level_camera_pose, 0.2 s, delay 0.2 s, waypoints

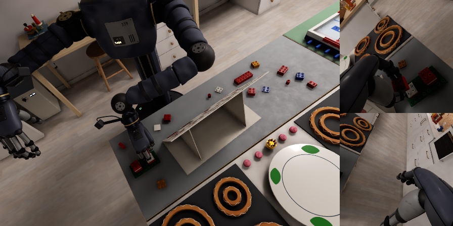R -504 462 263, 0 100 0, 29 0 -96, 96, tips 15 -12 123, 21 106 124, 4 106 125, -13 107 122, -28 104 102. L -225 692 282, 0 100 -2, -43 1 90, 26, tips 15 -25 124, 24 -67 125, 6 -67 125, -10 -43 56, -22 -42 51. Base. Camera 796, -15 83 54, 98 17 0
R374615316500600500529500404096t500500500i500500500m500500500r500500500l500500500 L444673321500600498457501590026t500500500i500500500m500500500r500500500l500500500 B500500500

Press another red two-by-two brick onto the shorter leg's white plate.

L444683321500600498447501585012t502480495i499511496m500510496
